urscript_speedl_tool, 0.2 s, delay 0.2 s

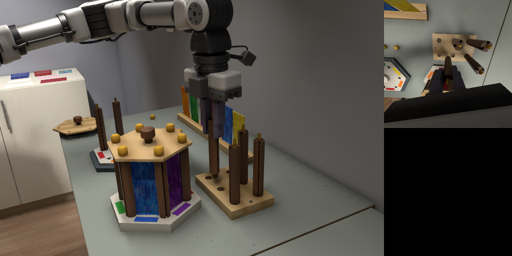R 30 239 615, 0 100 1, 65 1 -76, 20. Base. Camera 388, -2 35 93, 100 5 0

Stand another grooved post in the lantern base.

speedl(in_tool([0.009, -0.222, -0.006, -0.01, -0.03, 0.17]), a=5)
rq_move(231)
set_base([0.000, 0.000, 0.00])
